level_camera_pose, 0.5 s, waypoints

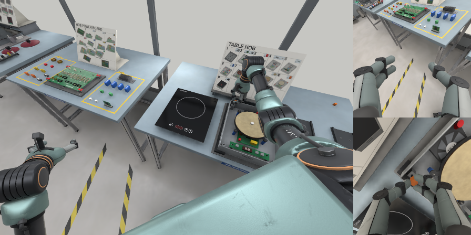R 352 586 588, -1 100 0, 40 0 -92, 3, tips 0 -10 145, 12 12 146, -12 9 146. L -444 472 238, -42 59 69, 91 24 34, 69, tips 0 43 146, 12 -43 147, -12 -43 146. Base. Head -22 52. Camera 1537, 0 79 61, 100 0 0
R588647397499600500540500408003t500500500i500500500m500500500 L389618310458559569591524534069t500500500i500500500m500500500 B500500500 E500500

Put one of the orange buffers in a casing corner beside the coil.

R588648398500600500537500407000t500508496i500489496m500497498 L389618310458559569591524534070i500499500
